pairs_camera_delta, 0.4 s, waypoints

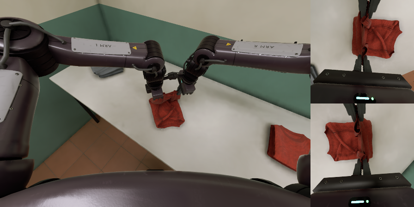R 128 -61 641, -16 40 90, -19 -91 37, 4. L 9 -42 627, 7 35 93, 20 91 -36, 4. Base. Head 0 54. Camera 638, 0 -58 -82

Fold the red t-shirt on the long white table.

R: position x=+7 y=+38 z=+3 rotation rx=+6.5 ry=-1.1 rz=+0.7 grip=+1 | L: position x=+8 y=+40 z=+2 rotation rx=+6.2 ry=-0.9 rz=+0.6 grip=-2 | base forward=+0 left=+0 turn_left=+0.0 | head pan=+0.0 tilt=-0.1
